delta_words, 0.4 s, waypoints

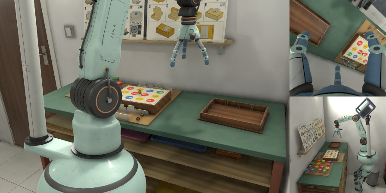R 171 261 1037, 0 100 0, -89 0 46, 142, tips 0 -82 147, 71 41 147, -71 41 147. Base. Camera 535, -2 37 93, 100 5 0

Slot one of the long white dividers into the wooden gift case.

R left 12 down 14 away 34 tipaway 2 cw 8 tipright 1 close 19t500512500i489493500m511493500 B500500500
